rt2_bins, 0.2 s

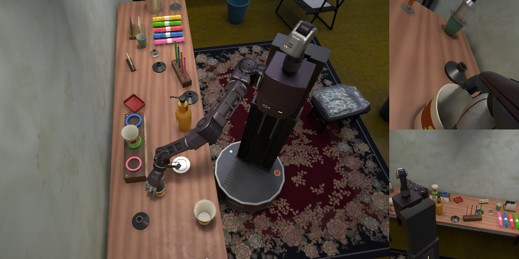R 582 -342 874, 0 0 -100, 100 -3 0, 66, tips 17 6 105, 19 91 104, 2 79 106, -12 72 104, -24 89 85. Base. Camera 907 43 2160, -46 -26 -85, -48 88 -1

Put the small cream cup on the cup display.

0 128 128 144 128 128 128 92 128 128 128 128 128 128 128 128 128 128 128 128 128 128 128 128 128 128
